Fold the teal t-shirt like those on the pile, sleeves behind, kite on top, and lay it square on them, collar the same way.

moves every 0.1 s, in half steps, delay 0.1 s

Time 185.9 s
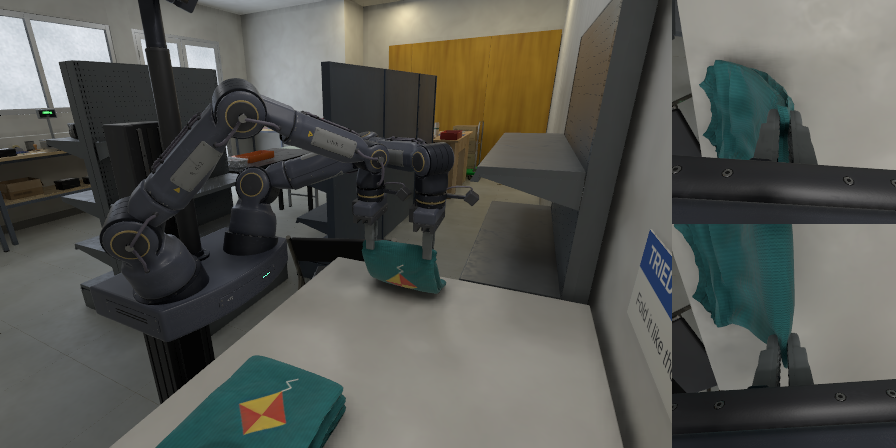C519 R521591464502600505453505412007e453504430 L553591447502600504453505412008e520538516

R505460513495500502500 L505458513497500501500
R504458515 L505456513496500503500
R505456513496500500500 L505456513496500503500
R503454512496500503500 L502456514497500501500
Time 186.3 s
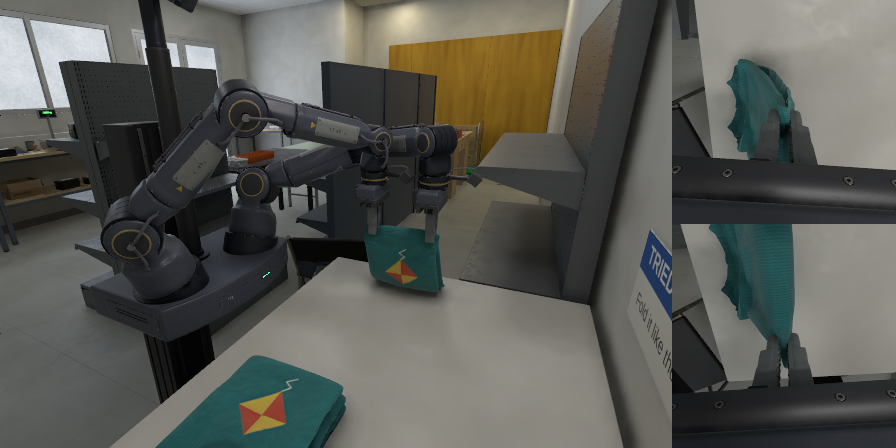C519 R523583468500600501453501412007e453504434 L555582451501600501453501412008e519534519

R501456512 L501456512497500501500e496492505
R499456511 L499456511e500502500
R496456509 L496456509e502506496
R494454508 L494454508e501502494
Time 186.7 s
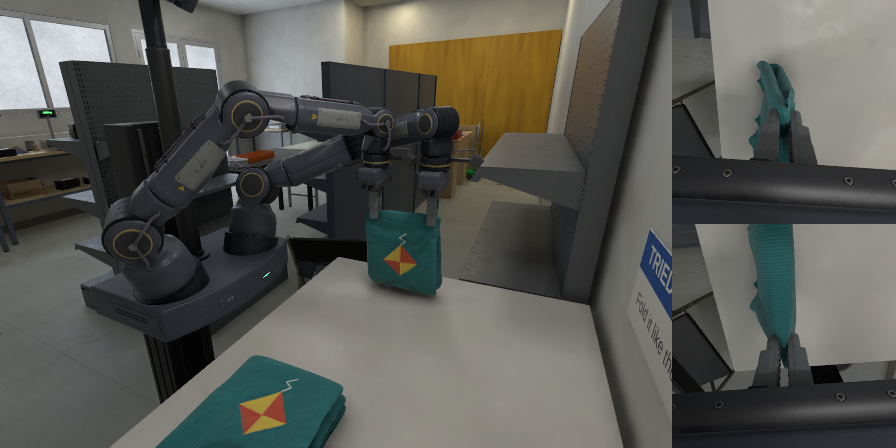C519 R523573470499600500453500411007e453505437 L555573453500600500453500412008e518532520

R491456505 L491456505e499496493
R488458503 L488456503e496488494
R484456501 L484456501e489476495
R480456500 L480456500e484464497
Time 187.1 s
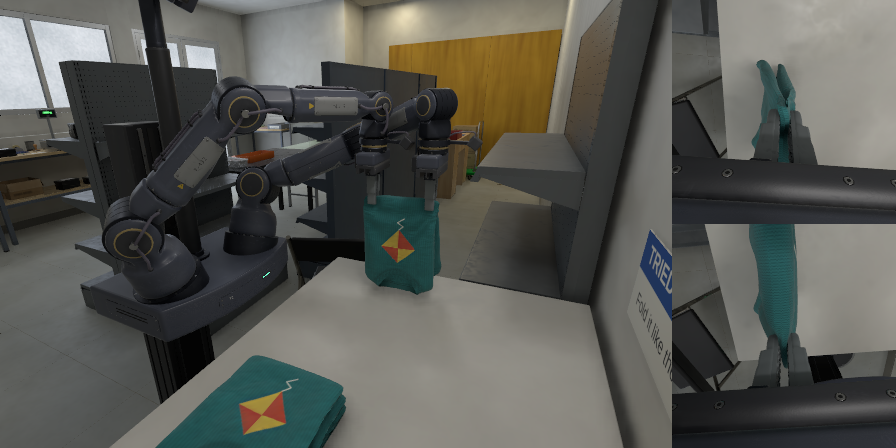C519 R522564471499600500453500411007e452503438 L554564455500600500453500411008e517531519

R479460499 L479460499e484464497
R479462499 L479462497e485470495
R481470498 L483468499e486476496
R486472498 L485472499e489480495
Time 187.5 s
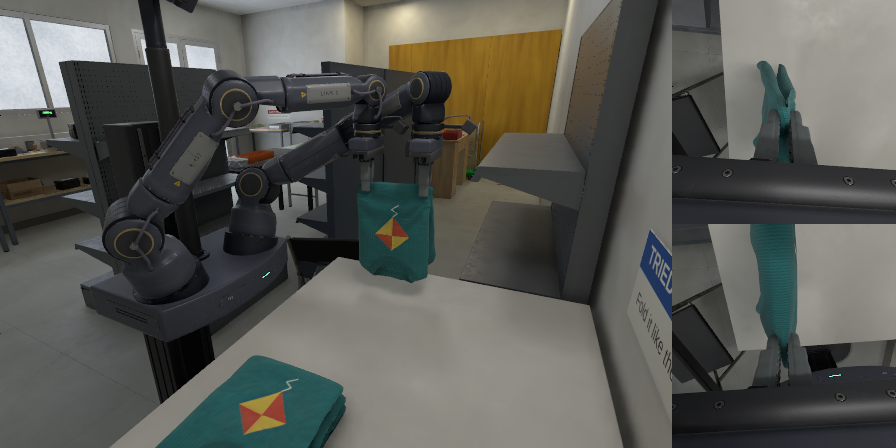C519 R518556471499600500453500412007e448500437 L550556454500600500453500412008e514523519

R487478498 L487478498e491484496
R489484499 L490484498e493488497
hold
L496498500
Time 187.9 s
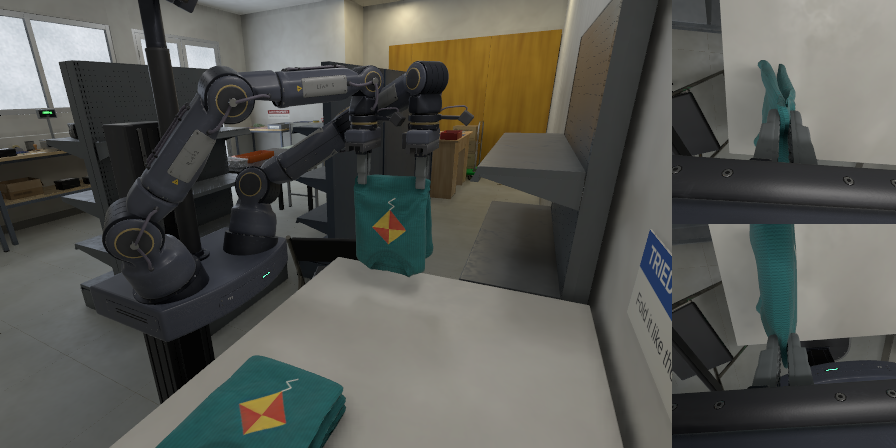C519 R516552471499600500453500412007e446498437 L548552454500600500453500412008e512519519

hold
hold
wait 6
B500496500
B500486500
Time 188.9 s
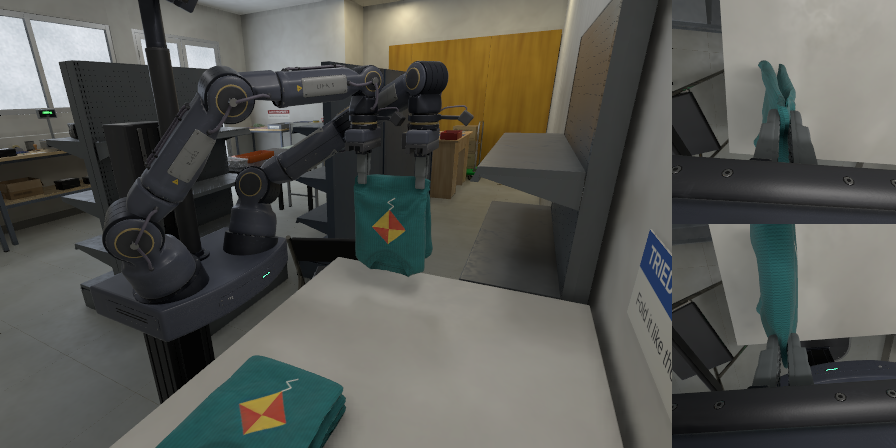C519 R516552471499600500453500412007e446498437 L548552454500600500453500411008e512519519

B500471500
B500458500
B500447500
B500442500
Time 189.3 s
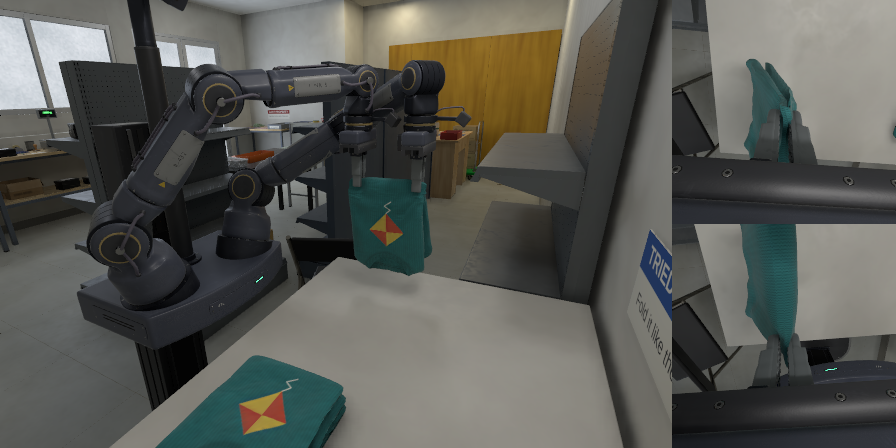C519 R511552462499600500453499411007e441498426 L543552445500600500454500411008e506519508

B500439500
B500441500
B500446500
L500498504 B500453500
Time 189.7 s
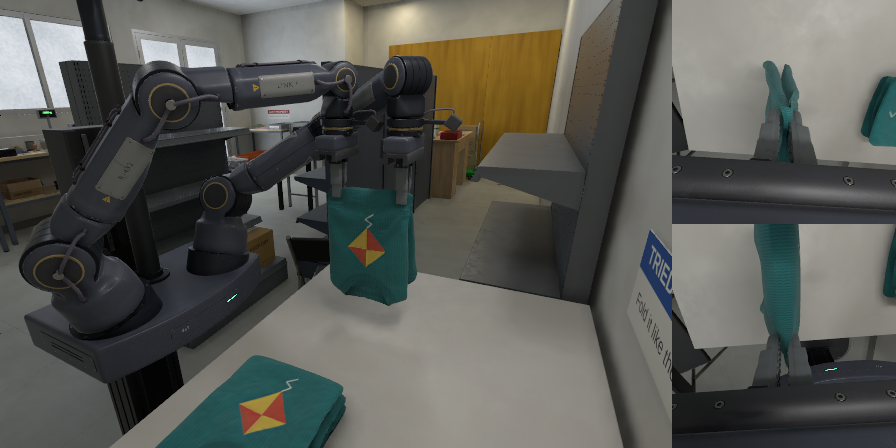C519 R499552438499600500453500412007e429498404 L531552422500600500453500412008e495519486

B500466500
B500479499
hold
hold
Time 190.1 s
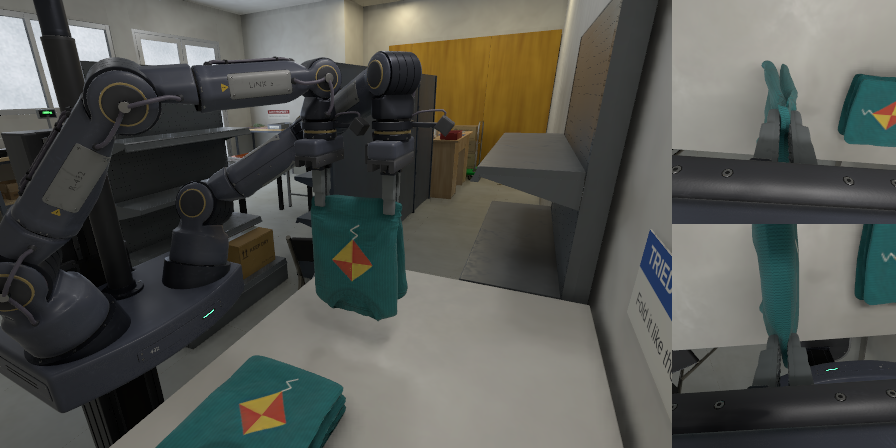C519 R492552424499600500453500412007e422498390 L524552407500600500453500412008e487519472

hold
hold
hold
hold
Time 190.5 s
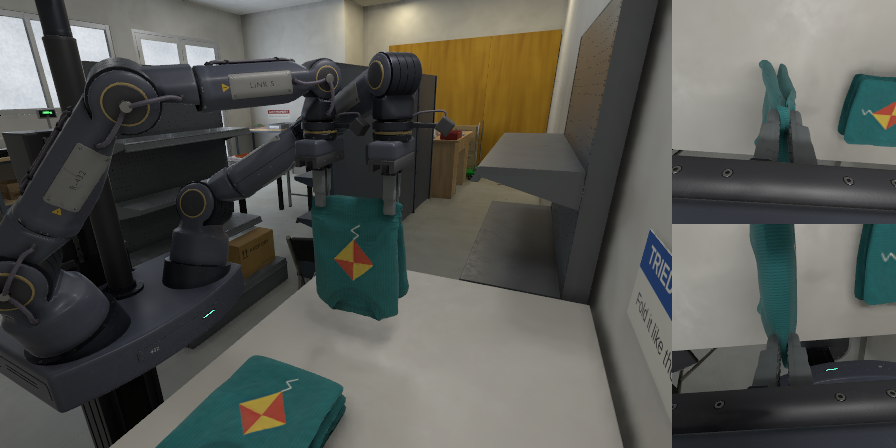C519 R492552425499600500453500412007e422498390 L524552408500600500453500412008e487519472

hold
hold
hold
hold
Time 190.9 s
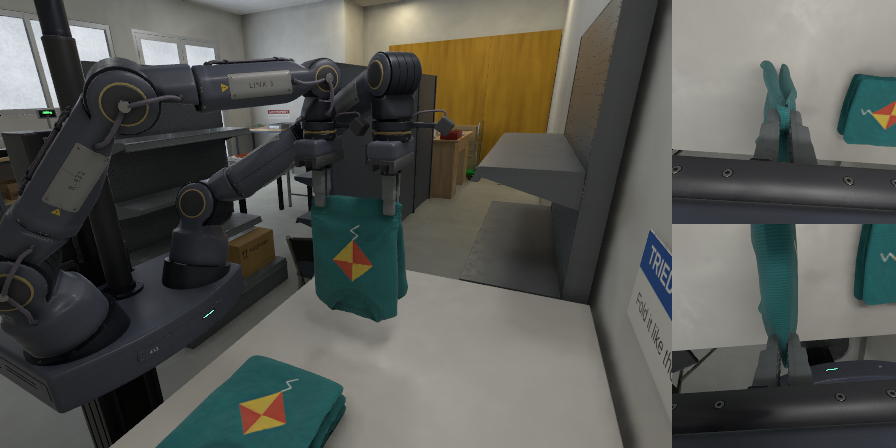C519 R492552425499600500453500412007e422498390 L524552408500600500453500412008e487519472

hold
hold
hold
hold
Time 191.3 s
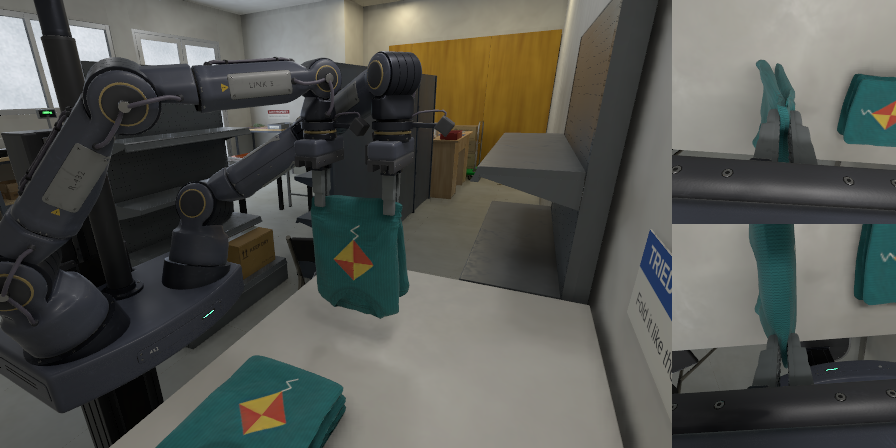C519 R492552425499600500453500412007e422498390 L524552408500600500453500412008e487519472

hold
hold
hold
hold
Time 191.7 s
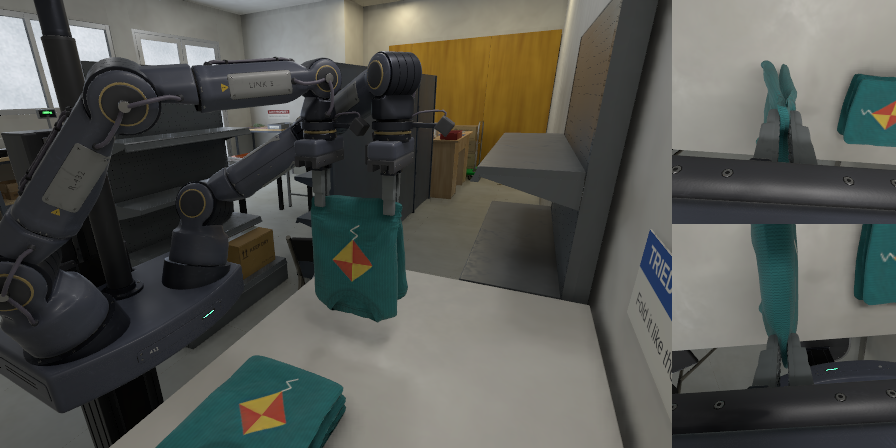C519 R492552425499600500453500412007e422498390 L524552408500600500453500412008e487519472

hold
hold
hold
hold
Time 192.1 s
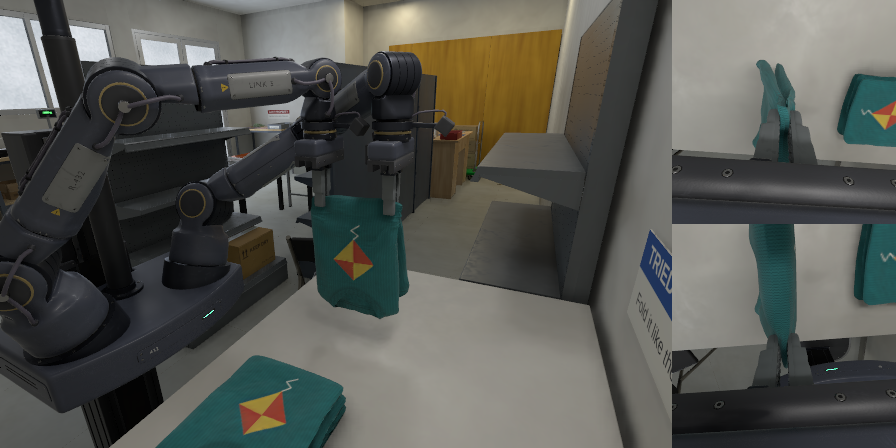C519 R492552425499600500453500412007e422498390 L524552408500600500453500412008e487519472

hold
hold
hold
hold
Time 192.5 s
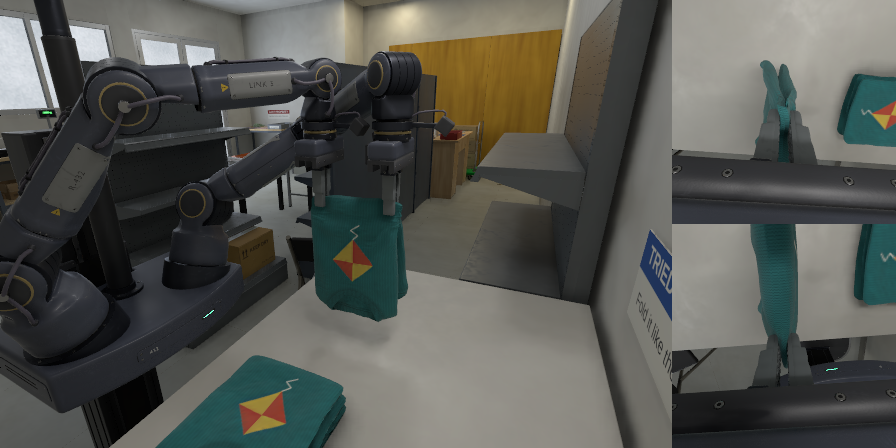C519 R492552425499600500453500412007e422498390 L524552408500600500453500412008e487519472

hold
hold
hold
R492498489 L492498489
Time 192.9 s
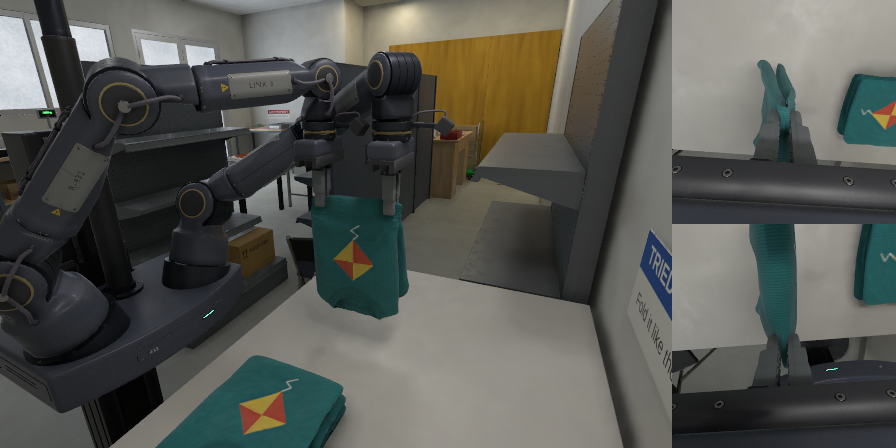C519 R492552425499600500453500412007e422498390 L524552408500600500453500412008e487519472

R485498480497500501500 L485496480497500501500e494492488
R481496471 L480496473e492486485
R476496467496500503500 L478494467496500503500
R472494460495500502500 L474496461495500502500
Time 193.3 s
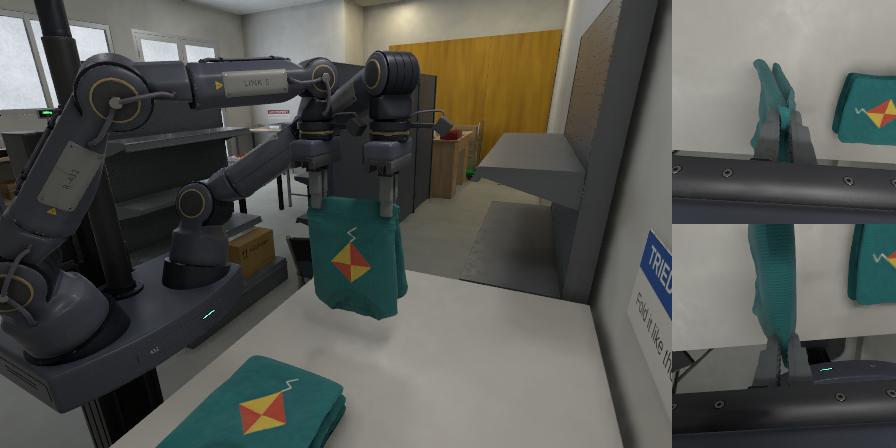C519 R489552420498600499453498412007e419495387 L521551404499600499453498412008e486517469

R470496455495500502500 L470496457495500502500
R469496452495500502500 L469496454495500502500
R469496452495500502500 L469496452494500504500
R469494454494500504500 L469496454494500504500
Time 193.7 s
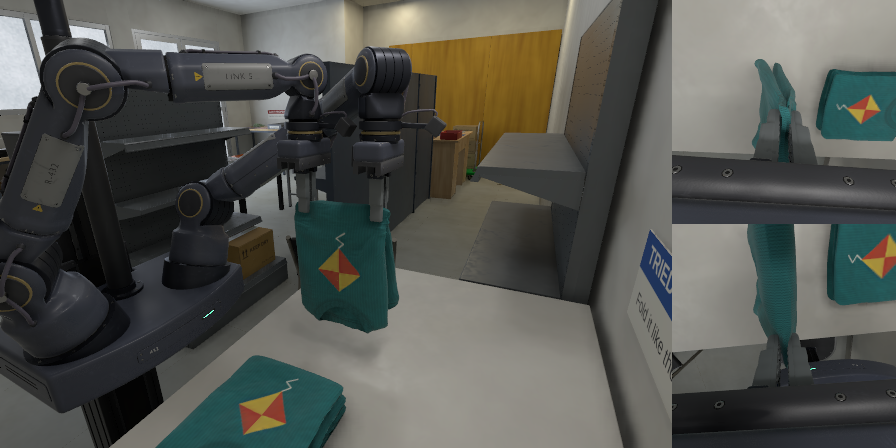C519 R484551412497600495454494412007e414492383 L516551396498600495453495412008e486517466

R468494451494500504500 L468494451495500502500
R469496452495500502500 L469494452495500502500
R469496450495500502500 L469496452494500504500
R469496452494500504500 L469498454492500503500
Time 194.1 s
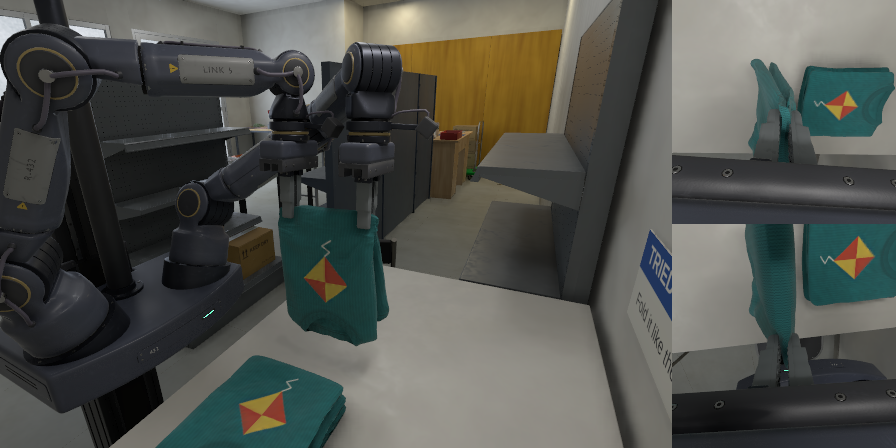C519 R478550402495600491454490412007e408488377 L510550385495600491454490412008e485517459

R469496452492500503500 L469496452492500503500e501510470
R469498452492500503500 L469496452494500504500
R468498451494500504500 L469498452494500504500
R468500451494500504500 L469500452492500503500
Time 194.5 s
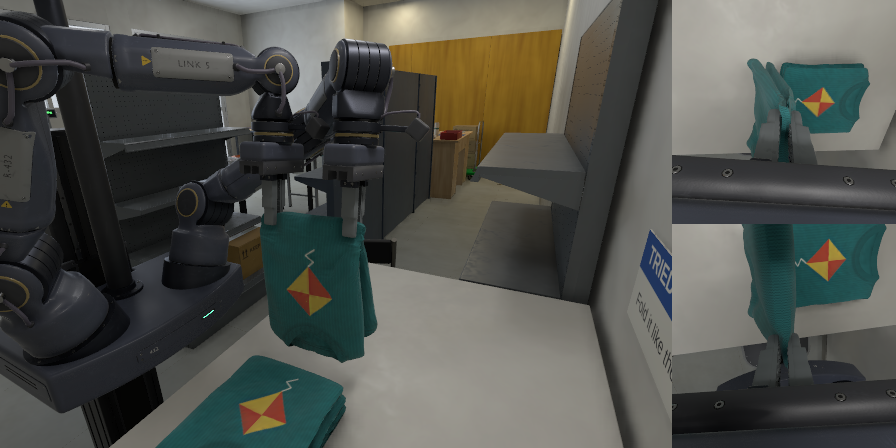C519 R472550392493599486454485412007e402486373 L504550375493599486454485413008e485519453

R469500452492500503500 L469500452492500503500
R471500453491502505500 L469500452492500503500
R469500452491500505500 L469500452492500503500
R469500452492500503500 L471500453494500504500
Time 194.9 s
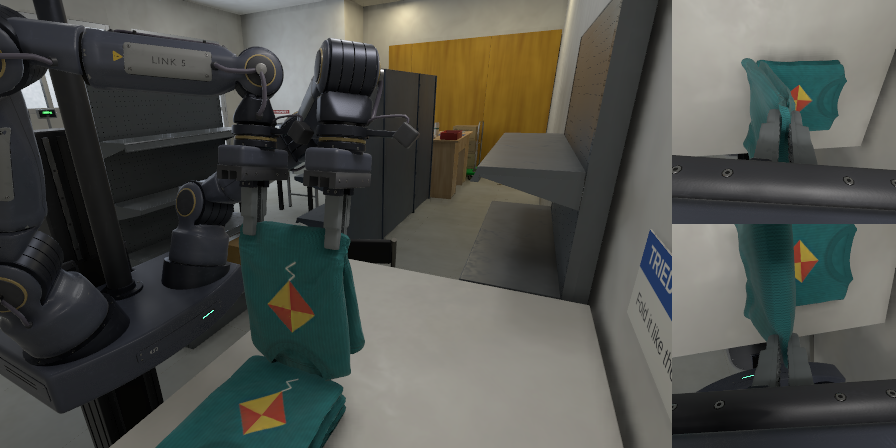C519 R466550381490598482454479414007e397484369 L498550365490598481454479414008e483519447

R469500452494500504500 L469500452494500504500
R470498451494500504500 L470500451492500503500e493514463
R472498451491500505500 L470500451492500503500
R471500453491500505500 L471500453492500503500
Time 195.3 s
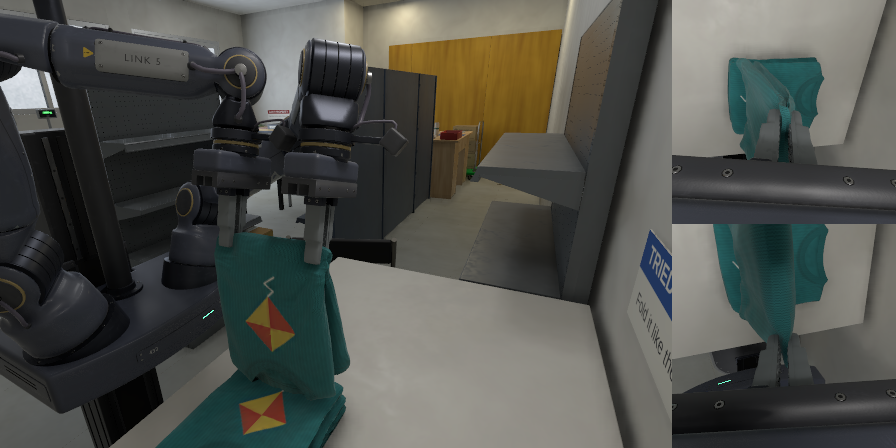C519 R459551370488597477455474415007e391483366 L492551354488596477455473415008e481521439

R469500452492500503500 L471498453491500505500
R469500452492500503500 L469498452491500505500
R471500453494500504500 L469500452492500503500
R471500453493500506500 L471502453492500503500
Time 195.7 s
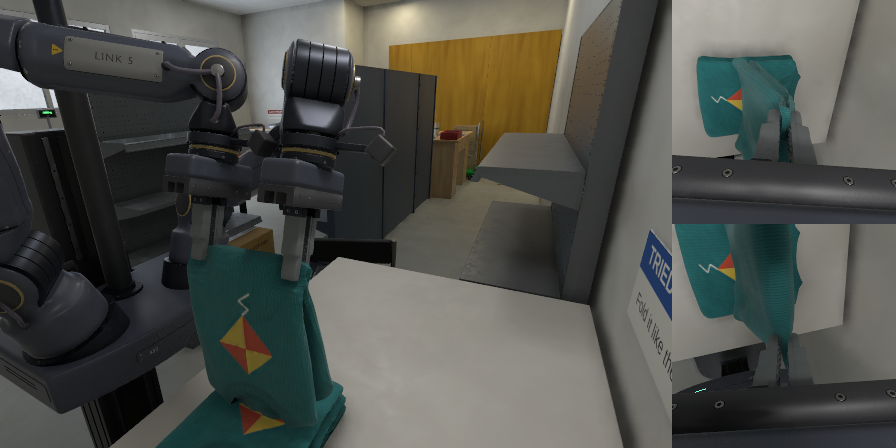C519 R453551360485595471456468416007e386482363 L485551344485595471456467416008e479523432

R471502453491500505500 L471502453492500503500
R471502453492500503500 L471502453492498503500
R471504453492500503500 L473504454494498504500
R472506451492500503500 L473506454494500504500
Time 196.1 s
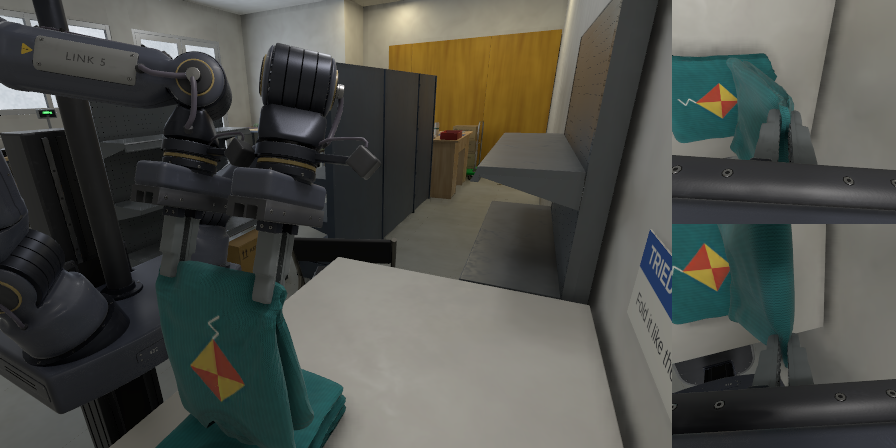C519 R448552350483593467457462418007e381482361 L480551333483593466457462418008e475524425

R475508455494500504500 L473508454492500503500
R473508454493500506500 L471508453492500503500
R473506454491502505500 L473506454492500503500
R475506455492500503500 L475506455492500503500
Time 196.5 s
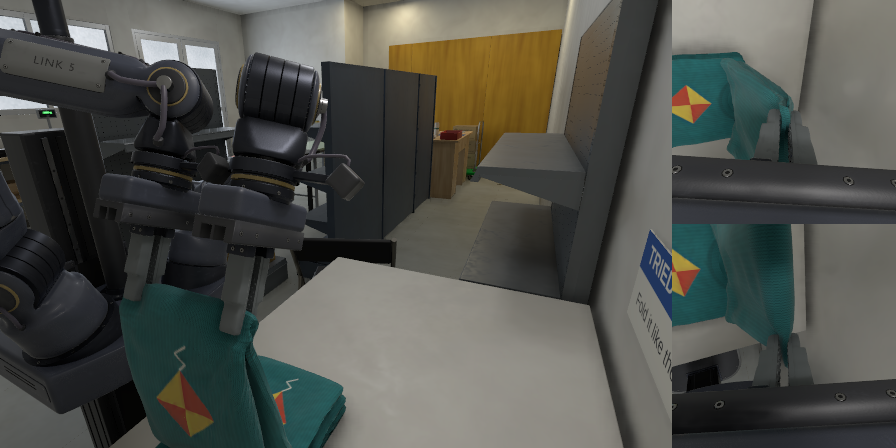C519 R442554339480590462458457420007e377482359 L474553323480590462458457420008e469526417

R476508458492500503500 L476506458492500503500
R480506464494500504500 L480506464494500504500
R482504472495500502500 L481506469494500504500
R485502475495500502500 L484504477495500502500
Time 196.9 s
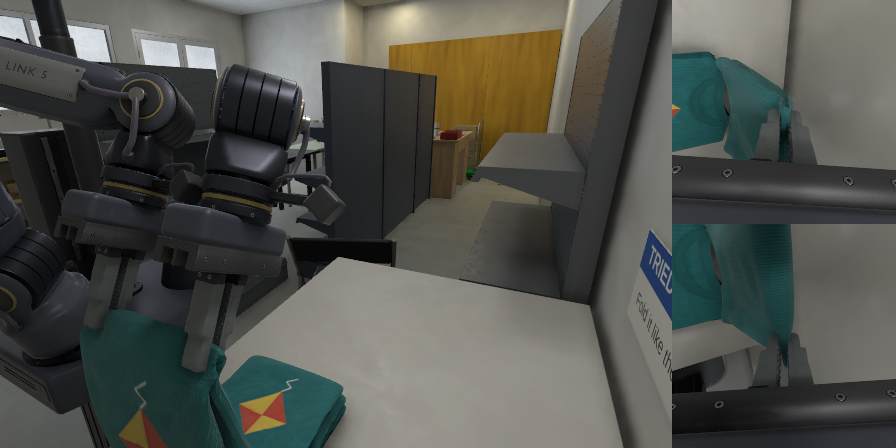C519 R437555329477588458459452422007e375482357 L469555313478588458459452422008e462529409

R488502483 L489502486
R494500493497500501500 L494498493
hold
hold
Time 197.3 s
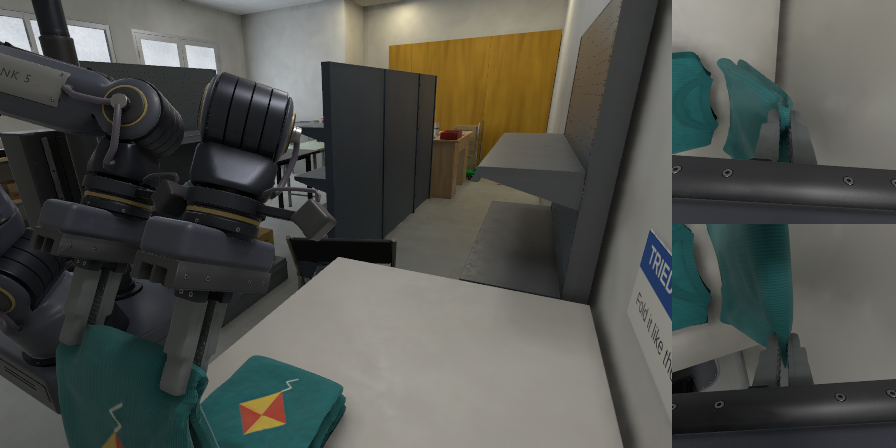C519 R435556325477587456460450423007e373482357 L467556309477587456460450423008e458531405

hold
R498498504
hold
R499498506 L499498506
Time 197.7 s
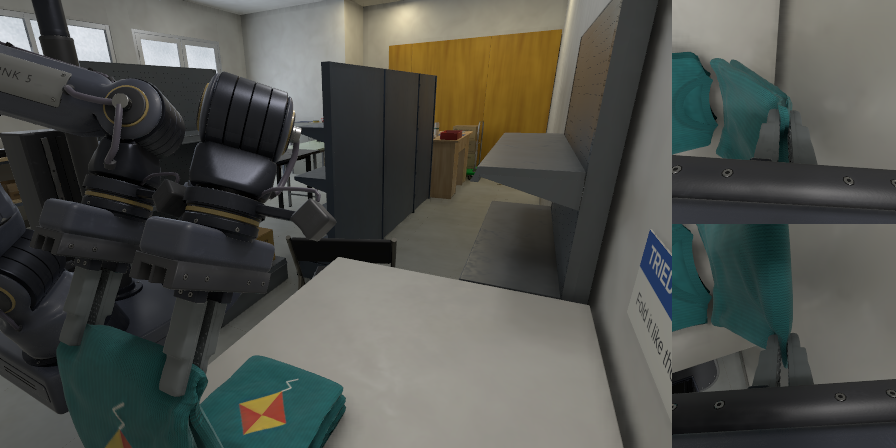C519 R435556325477587456460450423007e374482357 L467556309477587456460450423008e458531405

hold
hold
hold
hold
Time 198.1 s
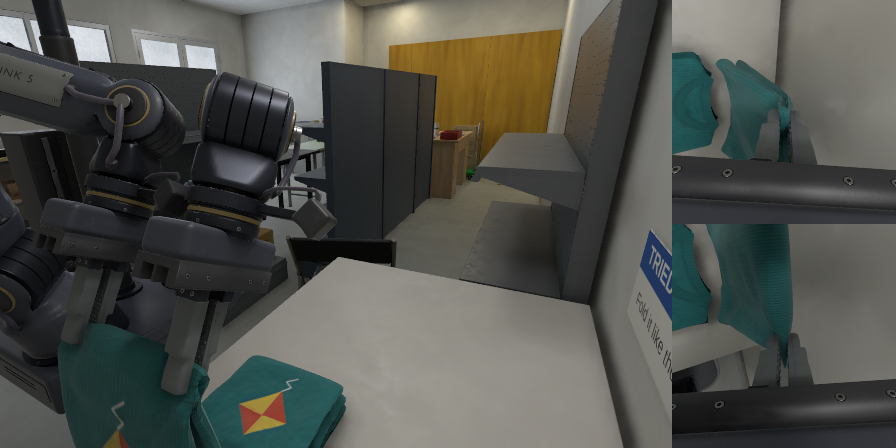C519 R435556325477587456460450423007e374482357 L467556309477587456460450423008e459531406

hold
hold
hold
hold
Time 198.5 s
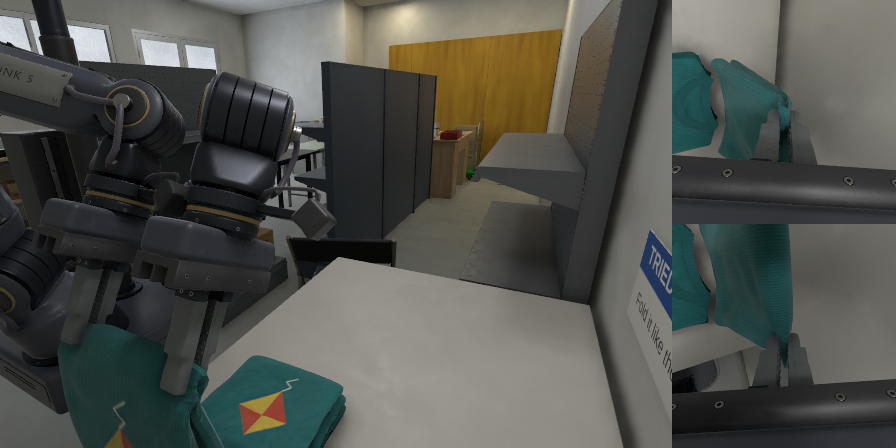C519 R435556325477587456460450423007e374482357 L467556309477587456460450423008e459531406

hold
hold
hold
hold
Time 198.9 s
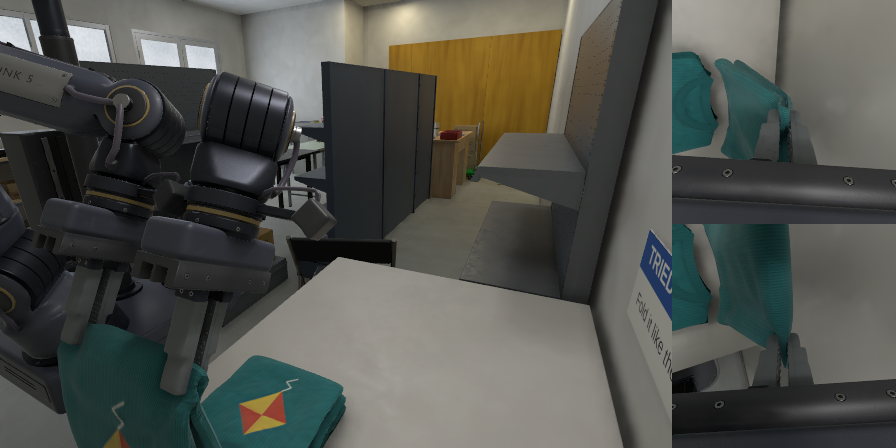C519 R435556325477587456460450423007e374482357 L467556309477587456460450423008e459531406

hold
hold
hold
hold
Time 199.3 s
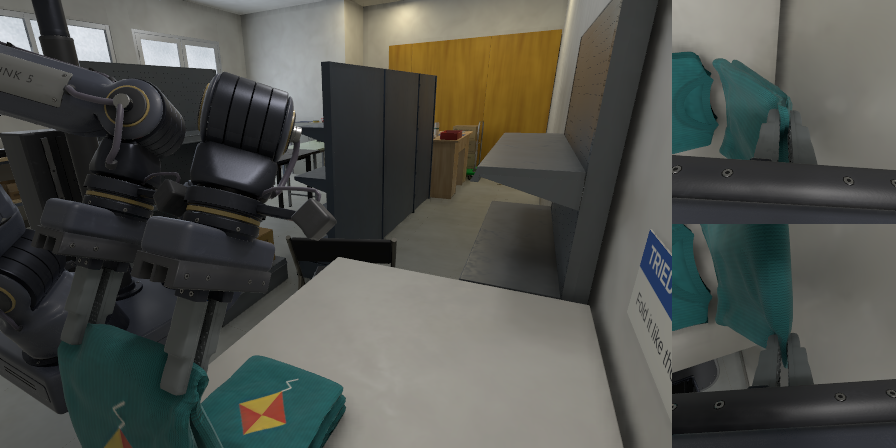C519 R435556325477587456460450423007e374482357 L467556309477587456460450423008e459531406

hold
hold
hold
hold
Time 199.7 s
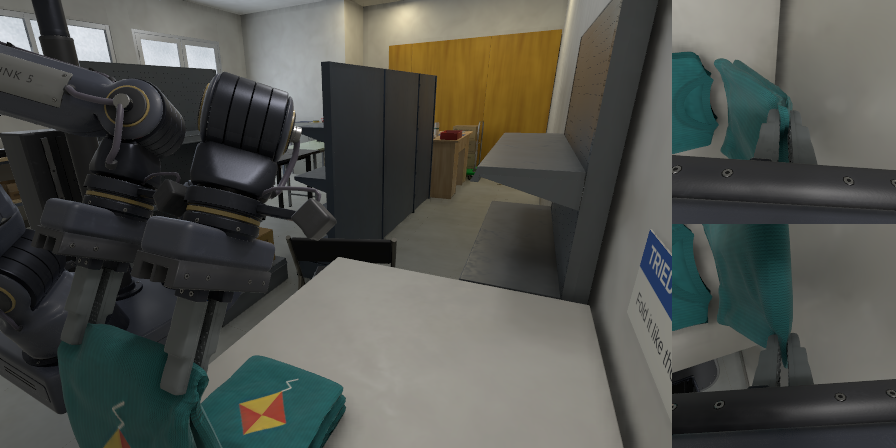C519 R435556325477587456460450423007e374482357 L467556309477587456460450423008e459531406

hold
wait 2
R500506504 L499504506
R500512504 L499512506
R500518504 L502518505499500502500
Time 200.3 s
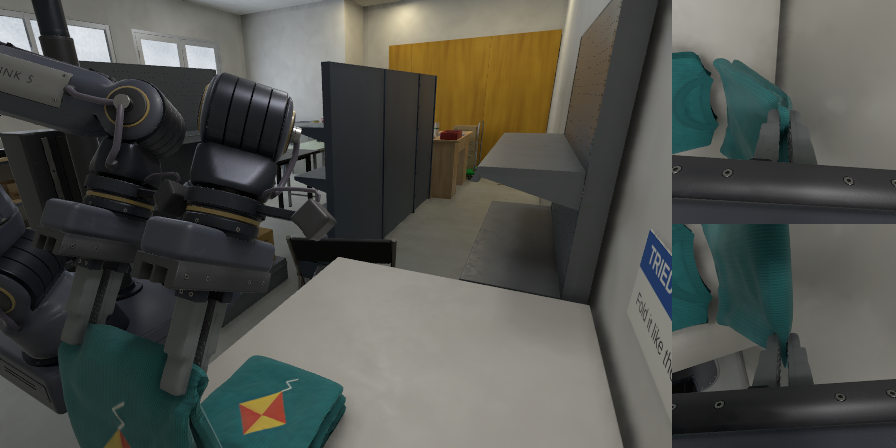C519 R435557326477587456460450423007e374482357 L467557309477587456460450423008e459531407

R500522504 L502522505e523518511
R501526507 L500524509
R503526512 L502526514
R507524519 L507524519
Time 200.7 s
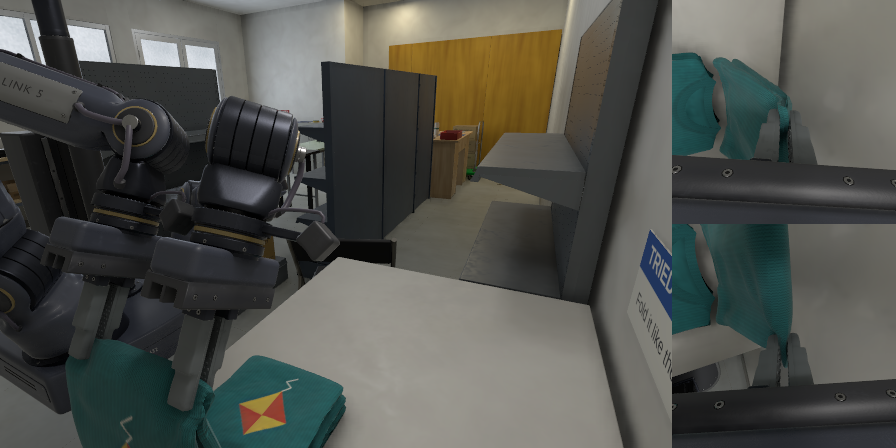C519 R435562326477586456460450423007e376482357 L467562310476587456460450423008e465533409

R510522525 L510522525
R513516528 L513516528
R513512533 L513512533
R513510533 L513510533
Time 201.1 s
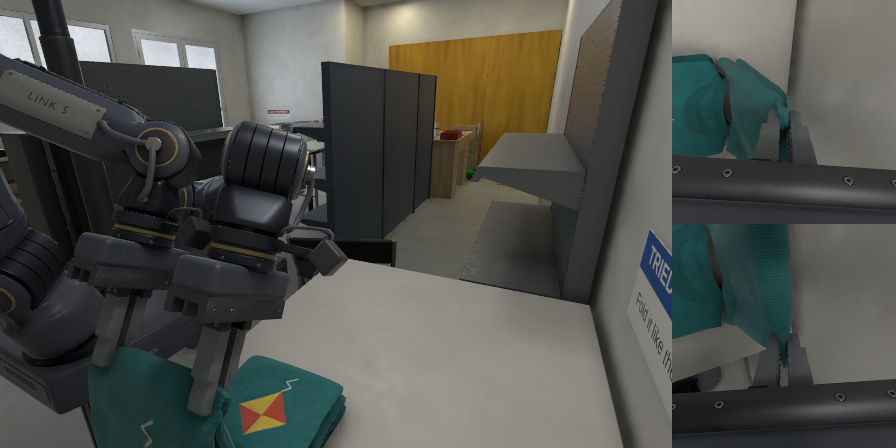C519 R437567330477587456460450423007e380482358 L469567314477587456460450423008e472535416

R515508534 L514510535
R515508534 L515508534
R512510535 L515508534
R511512532 L511512532497502501500e528514533
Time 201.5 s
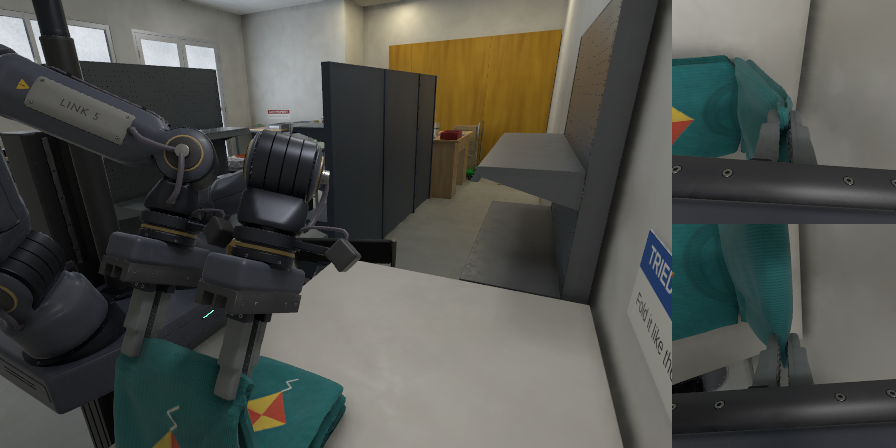C519 R441569337477586456460450423007e385483359 L473569321477587456460450423008e479535423

R512514530497500501500 L512514530
R513516528 L512516530496500503500
R512518530497500501500 L512516530
R510518529497500501500 L513516528497500501500
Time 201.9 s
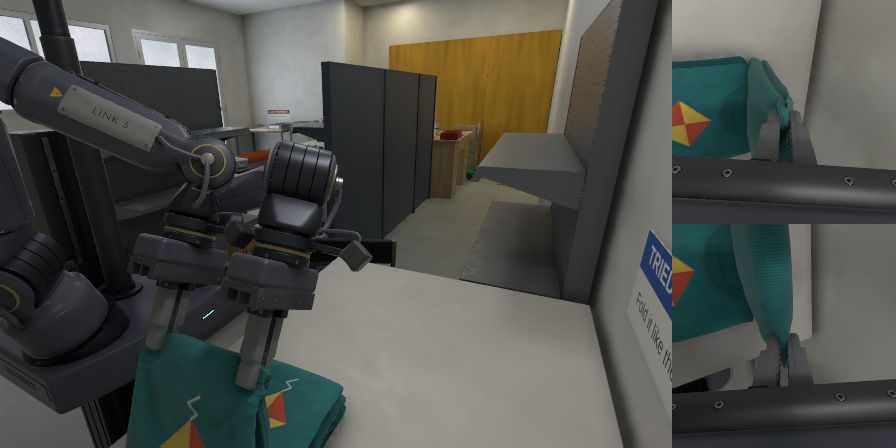C519 R444572343476586455460449424007e390484361 L476572327476586454460448424008e485537431

R511518527497500501500 L511518527497500501500
R511518527 L510520527
R511520527497500501500 L510520527499500502500
R510522525 L510522525497500501500
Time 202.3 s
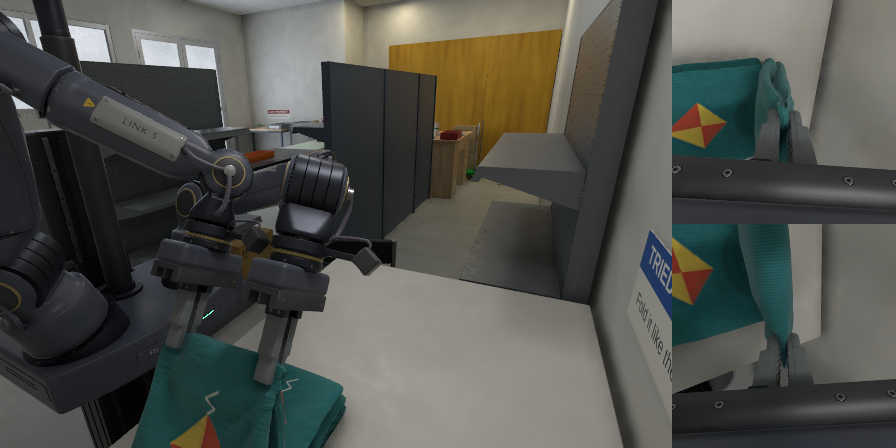C519 R447577349475585453461447425007e396485364 L479577333475585453461447425008e489539438

R510524525 L510522525497500501500
R510524525497500501500 L510524527
R510522525 L510524527497500501500
R510522525 L510524525e515524525
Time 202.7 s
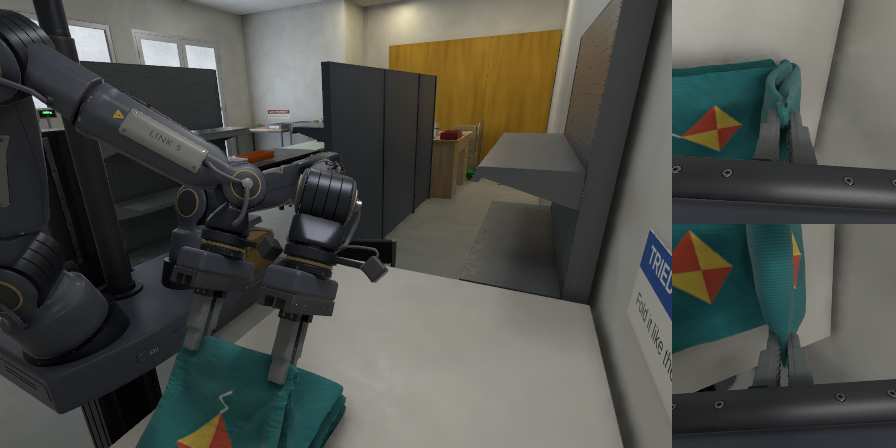C519 R450583355475584452461445426007e404487368 L481583339474584452461445426008e493542446

R509524524499500502500 L510522525499500502500
R509524524497500501500 L510522525499500502500
R510524525 L510522525497500501500
R510524525 L509524524
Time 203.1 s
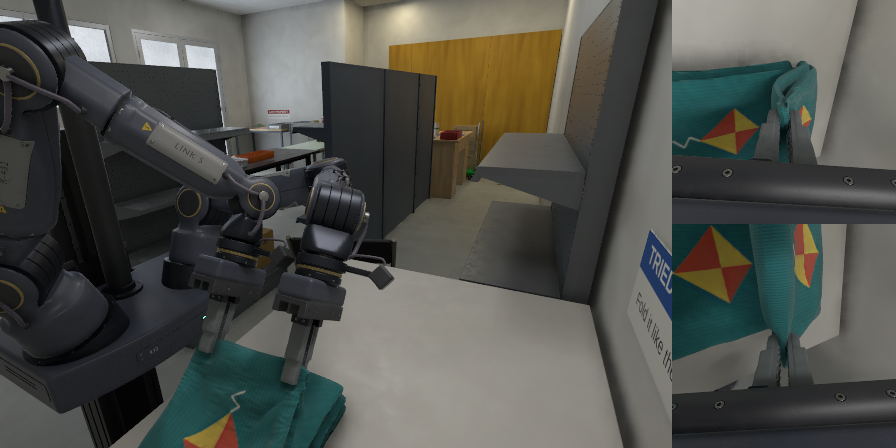C519 R452587359474583451461444427007e409489371 L484587343474583451462444426008e495545450

R509524524499500502500 L509524522497500501500
R509524522497500501500 L509526522
R509524522 L509524522497500501500
R509524524497500501500 L509524524
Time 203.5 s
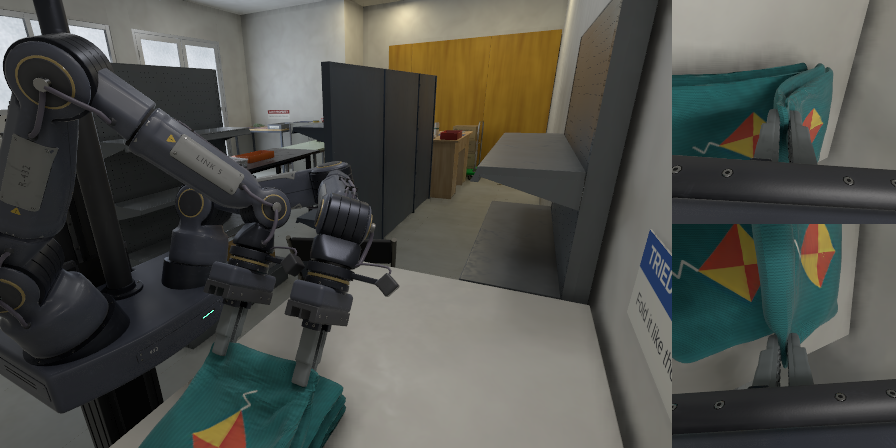C519 R455593365473582450462443427007e416493375 L487593349473582449462442428008e497549457

R509524524 L510524525
R509524522 L509524524497500501500
R509524522497500501500 L509524524
R509524524 L510524525497500501500
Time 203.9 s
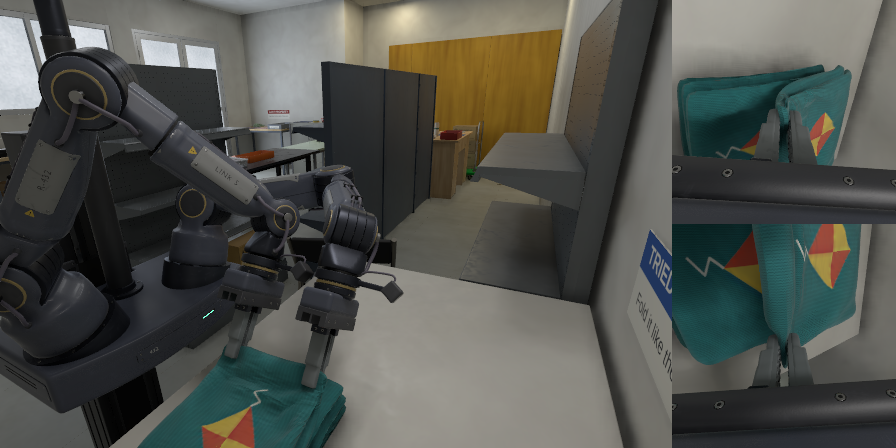C519 R457598369473581449462442428007e420496378 L489598353473581448462441428008e498552462

R509524524497500501500 L510522525
R510522525497500501500 L510522525497500501500
R509518524497500501500 L508520521
R508516521497500501500 L508518520498500504500e502524519
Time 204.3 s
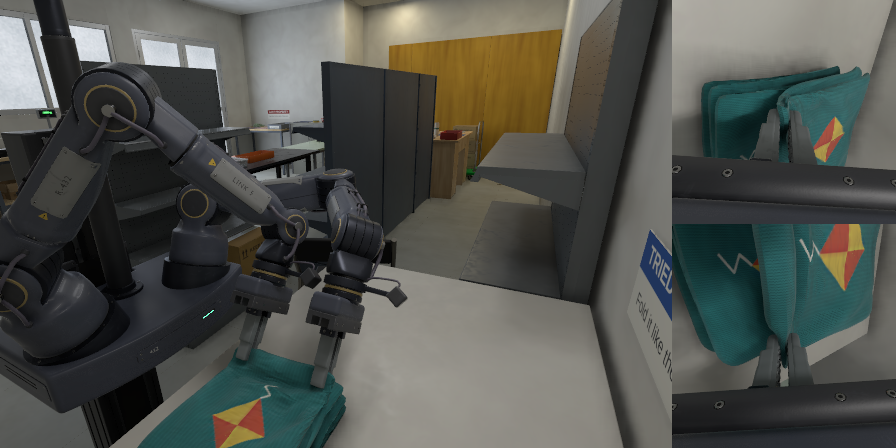C519 R459604374472580447463440429007e425500383 L491603358472580446463440429008e499555468

R506514516 L506514516e501522516
R505512513 L505510513497500501500e501516512
R502508510 L502506510e500510513
R500504504 L499502506
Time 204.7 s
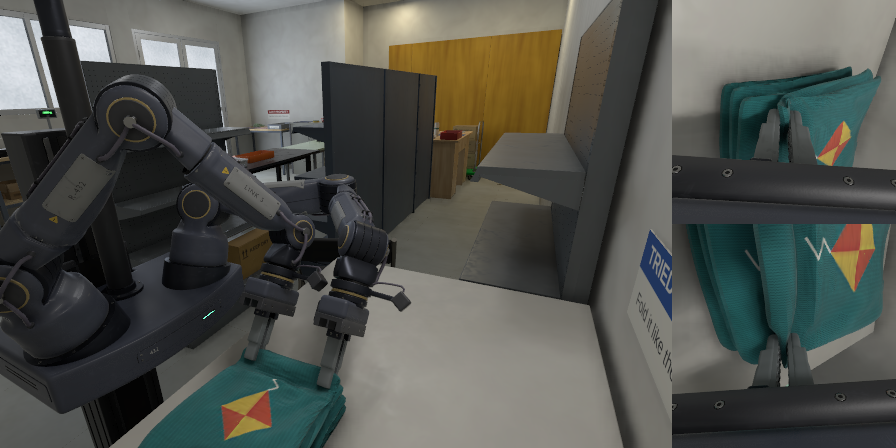C519 R461607378471579446463439430007e428504387 L493607362471579445464438430008e499559472

R499502502 L499502502
R499500502500500500500
R497500501 L498498499
hold
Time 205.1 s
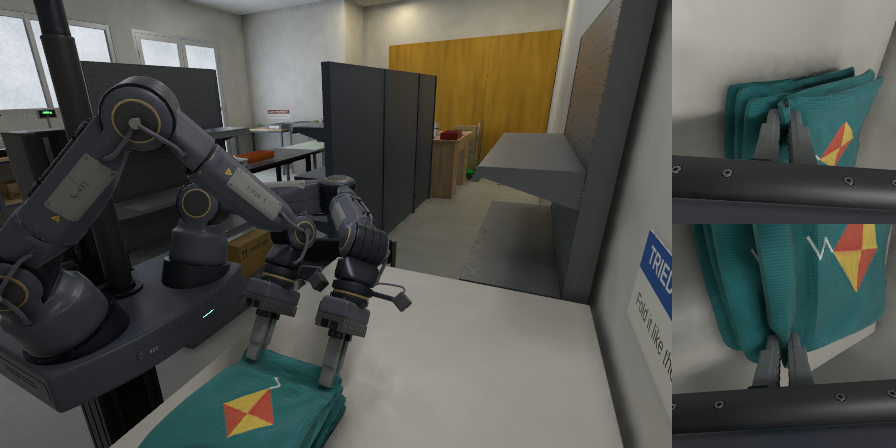C519 R461607379471579446463438430007e429504387 L493608363471578445464438431008e499559472

R498500499
hold
L497500496
hold
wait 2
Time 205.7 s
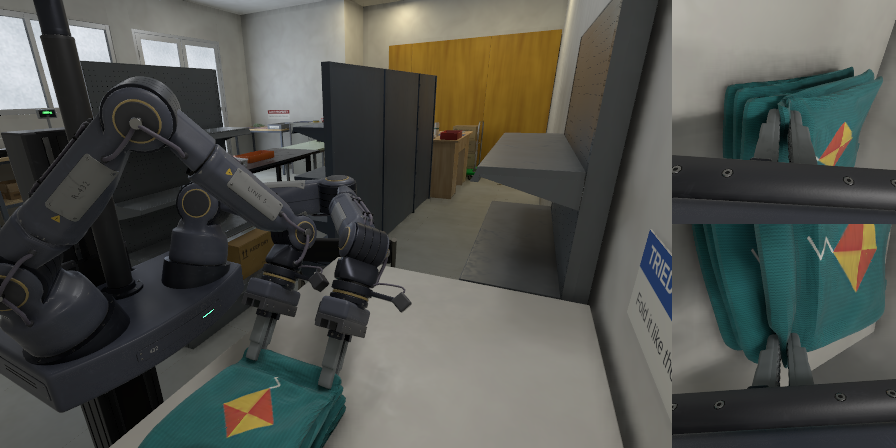C519 R461607379471579445463438430007e429504387 L493608362471578445464438431008e499559472

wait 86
R499498502 L499496502
R501498503 L500496504
R500498504 L502496505501500498500
R501496507 L501496507
R503496508 L503494508
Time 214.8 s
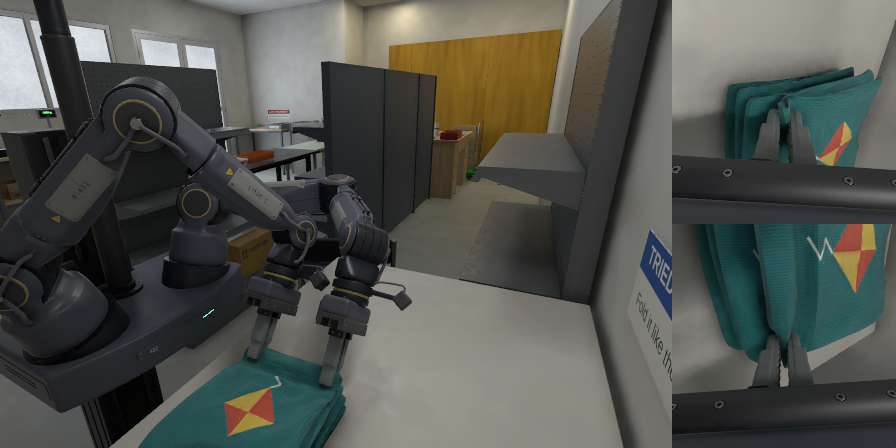C519 R462607379471579446463438430007e430504388 L494607363471579445463438431008e499559473

R503498508500500500500 L504496511
R502498510497500501500 L504496511499500502500
R502498510 L502498510497500501500
R503500508497500501500 L503498508497500501500
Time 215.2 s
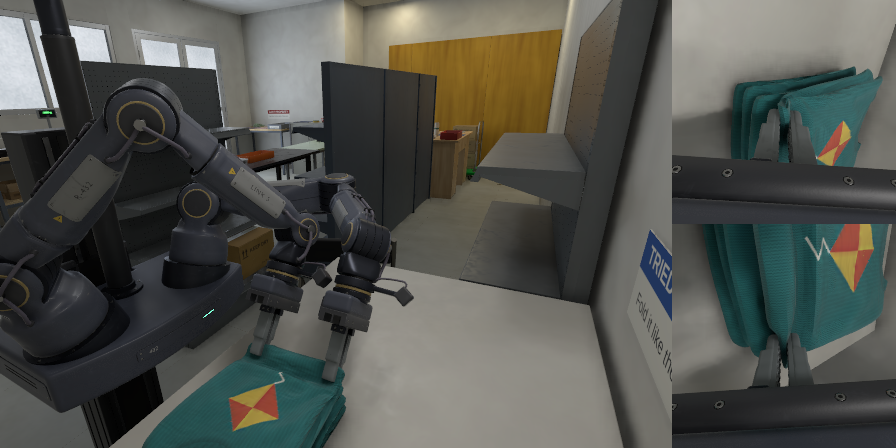C519 R463607381471578445463438431007e430505389 L495606365471578445464438431008e499559475

R501500507497500501500 L502500505497500501500
R500500504 L502500505
R500498504 L500500504
hold
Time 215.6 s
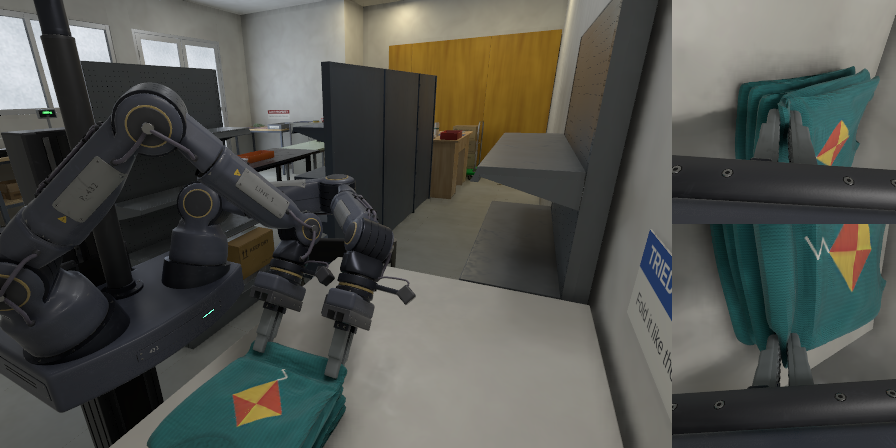C519 R464607383470577444464436432007e431506391 L496607367470577444464436432008e499560477

R497500501499500502500
hold
R498500499500500500500
R498498499501500498516 L498498499500500500515
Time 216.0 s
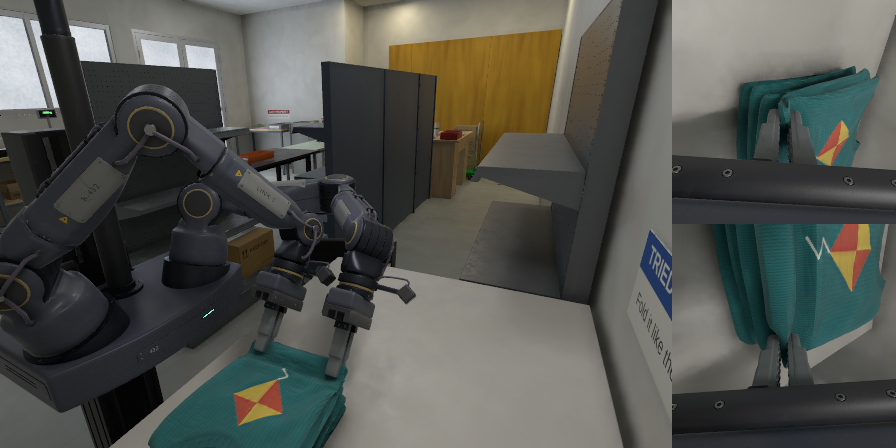C519 R464607383470577443464436432007e431507391 L496607367470577444464436432008e499560477

hold
R498496499 L497496501
L497494501
R497494501
